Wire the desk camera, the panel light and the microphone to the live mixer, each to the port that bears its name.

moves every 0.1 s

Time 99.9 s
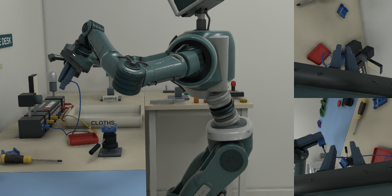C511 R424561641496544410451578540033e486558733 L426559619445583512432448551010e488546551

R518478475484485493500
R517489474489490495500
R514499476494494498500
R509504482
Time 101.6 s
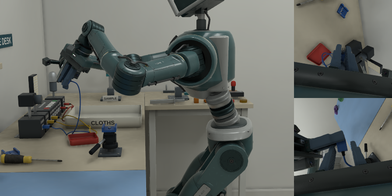C511 R431558620517531407450585519036e485554711 L426559619445583512432448551010e488546551

hold
hold
R500500500500500500464
hold
hold
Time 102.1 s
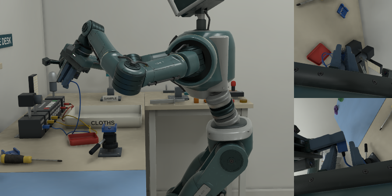C511 R431558620517531406450585519025e485554711 L426559619445583512432448551010e488546551

hold
hold
hold
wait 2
L501499500500500500526
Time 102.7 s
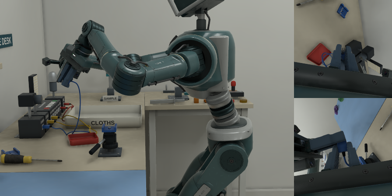C511 R432558620517531406450585519020e485554711 L426559619445583512432448551010e488546551

L502497499
R499500501 L506490498
R499501504501501500500 L510484498
R497505514503503502500 L514480497
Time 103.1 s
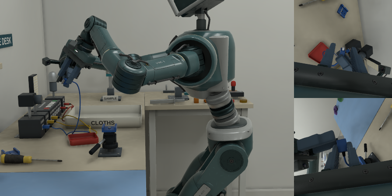C511 R431558621516532407450584521020e485554711 L429555618445583512432447551036e488545551

R495510526507507503500 L514479497
R491515543510511505500 L510484498
R489518557513514506500 L506491499
R487518567515515507500
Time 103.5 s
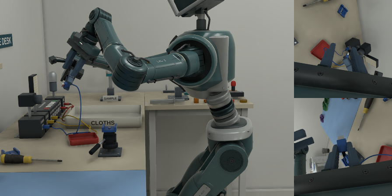C511 R427564641497547412450575542020e486559730 L433549617445583512432447551036e488542551

R488515568515515507500
R488512569515514507500e514497552
R487511570514514506500 L500500500
R487510570514514506500
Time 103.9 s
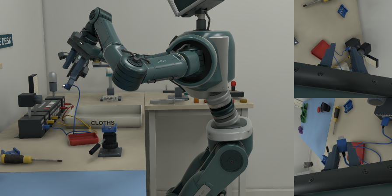C511 R422570669474563427455559567020e491558753 L433549617445583512432448551036e488542551

R487511572515514507500
R488511571515514507500
R488511570514515506500
R488512570514515506500
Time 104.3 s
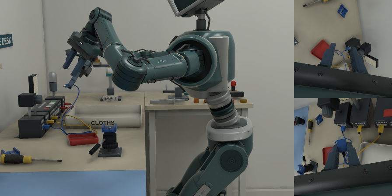C511 R417575699454572448466540585020e500554769 L433549617445583512432448551036e488542551

R489515569515514506500
R490524566515515507500
R490532560515515507500
R491541555515515507500
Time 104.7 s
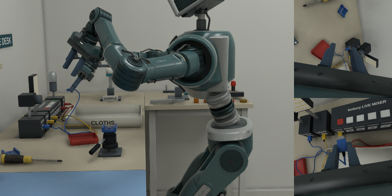C511 R412585726439575476483517597020e508555778 L433549617445583512432448551036e488542551

R491545551515515507500
R490544541512512506500
R488538529509509504500
R489529516505505502500
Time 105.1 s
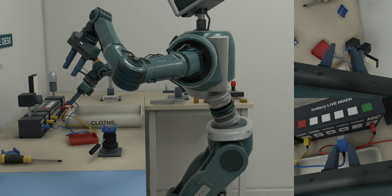C511 R408603741432573498498501600020e512561779 L433549617445583512432448551036e488542551

R492518506502502501500
R496508501
hold
hold
hold
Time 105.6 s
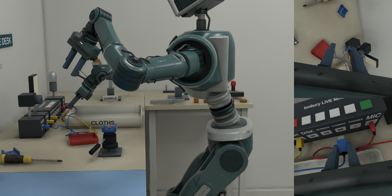C511 R406606742431572499499500600020e511563778 L433549617445583512432448551036e488542551

R494500500
R488501499
R485505499
R487509499
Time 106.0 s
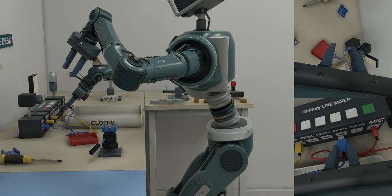C511 R402607741431573499499501600020e508563775 L433549617445583512432448551036e488542551

R492512500
R497513500
R499511500
R500508500
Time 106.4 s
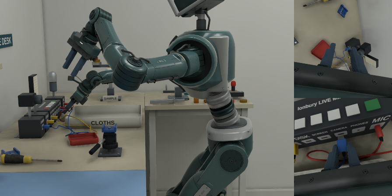C511 R400612741431572499499501600020e507565773 L433549617445583512432448551036e488542551

hold
hold
R500500500
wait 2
R499500500
R497500500
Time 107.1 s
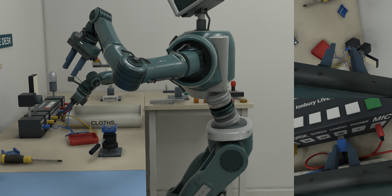C511 R400613741431573499499501600020e507566772 L433549617445583512432448551036e488542551

R495500501
R494500500
R493499500
R491498500
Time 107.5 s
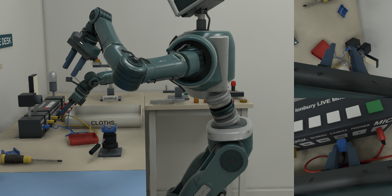C511 R398613741431573499499501600020e505565771 L433549617445583512432448551036e488542551

R490497500
R489497500
R487496500
R486495500
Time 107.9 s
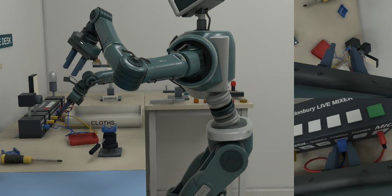C511 R396613741433574499499501600020e503565768 L433549617445583512432447551036e488542551

R489495500
hold
R491496500 L498501500
R494497500
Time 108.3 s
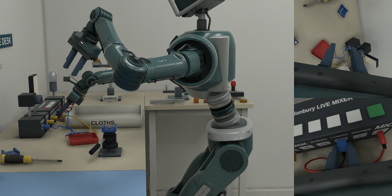C511 R396613741433574499499501600020e503565768 L433549617445583512432447551036e488542551

R498498500
R501499500
R502499500
hold
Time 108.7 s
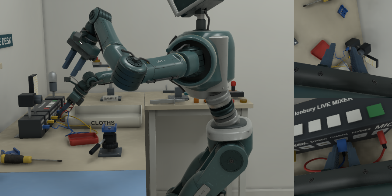C511 R396613741431573499499501600020e504565769 L433549617445583512432448551036e488542551

hold
R502499499500499500513
hold
hold
hold
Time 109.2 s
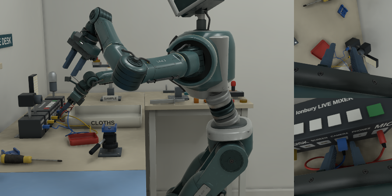C511 R397612741431573499499500600033e504565770 L433549617445583512432448551036e488542551

R500500500
R501495500
R504489500e502492506
R509480500
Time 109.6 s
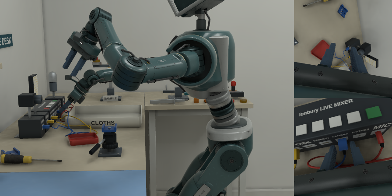C511 R398610741431573499498501600033e504564771 L433549617445583512432448551036e488542551

R515473501
R523466501
R531465501
R539463500500501500500
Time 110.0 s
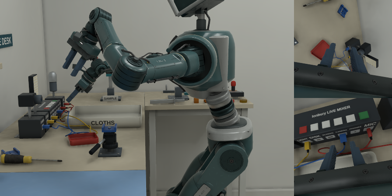C511 R409596742431572499499500600033e510559779 L433549617445583512432448551036e488542551

R541465500
R534472500500500500500
R523482500
R511491500
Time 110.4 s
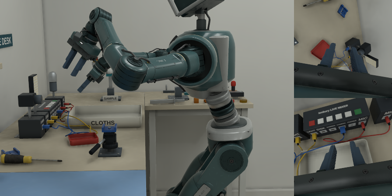C511 R421585742431572499499500600033e519555786 L433549617445583512432448551036e488542551

hold
hold
hold
hold
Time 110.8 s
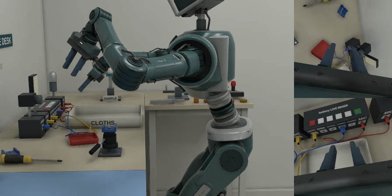C511 R421585742431572499499500600033e519554787 L433549617445583512432448551036e488542551

hold
hold
hold
hold
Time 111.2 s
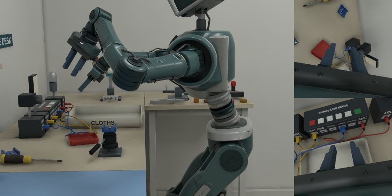C511 R421585742431572499499500600033e519554787 L433549617445583512432448551036e488542551

done
